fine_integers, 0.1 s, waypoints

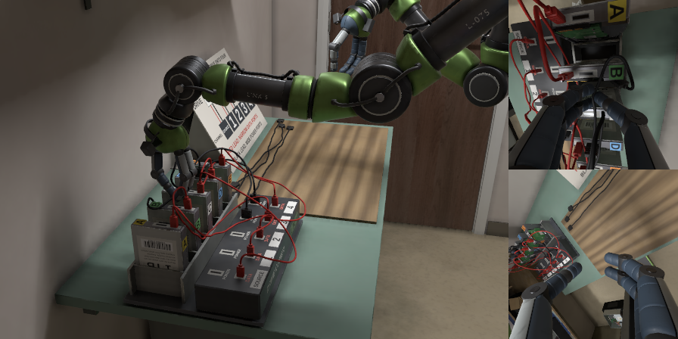R 471 -222 322, 27 27 -92, -52 -77 -38, 32, tips 0 -25 145, 12 24 146, -12 24 147. L 734 251 176, -14 8 -99, 98 -16 -15, 0, tips 0 9 147, 12 -6 148, -12 -5 147. Base. Camera 315 1165 690, 24 -87 -43, -96 -26 -2
47060,-22165,32183,-26535,8360,-2524,3206,0,-2506,14541,1151,2434,14633,-1152,2387,14665,73367,25094,17647,-22857,-19252,772,0,0,908,14701,1152,-644,14801,-1152,-489,14746,0,0,0

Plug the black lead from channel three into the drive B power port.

47060,-22147,32188,-26586,8373,-2506,3200,0,-2522,14541,1151,2356,14640,-1152,2444,14638,73345,25169,17731,-23016,-19086,725,37,0,-401,14121,1152,377,14331,-1151,337,14378,2,-32,-1
